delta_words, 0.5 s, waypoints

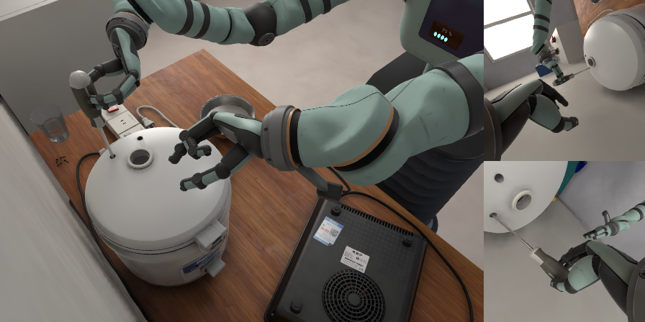R -223 386 405, -67 9 -74, 74 2 -67, 23, tips 12 20 105, 20 56 105, 5 56 105. L -66 351 248, -81 47 -36, 41 0 -91, 15, tips 13 -20 104, 13 -59 105, 5 -37 62. Camera 778, 1 80 59, 100 -1 0

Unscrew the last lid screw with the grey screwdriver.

R left 1 down 1 away 1 ccw 7 close 14t504518495i499490497m500492497 L right 0 tipaway 0 close 1t500500500i500500500m500500500
